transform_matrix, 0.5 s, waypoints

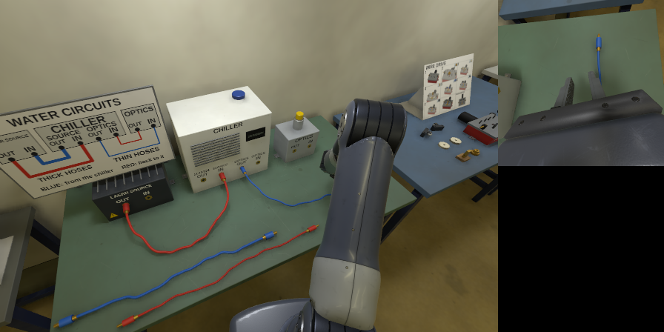R 604 -311 82, 39 -58 -72, -82 -57 2, 30. Base. Camera 21 144 772, 69 -8 -72, -11 -99 0
matrix: 0.421 -0.820 0.388 0.604 -0.579 -0.572 -0.581 -0.311 0.698 0.021 -0.716 0.082; gripper: 0.030
base: 0.000 0.000 0.000

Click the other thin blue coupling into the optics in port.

matrix: 0.209 -0.942 0.265 0.607 -0.583 -0.337 -0.739 -0.413 0.785 0.000 -0.619 0.041
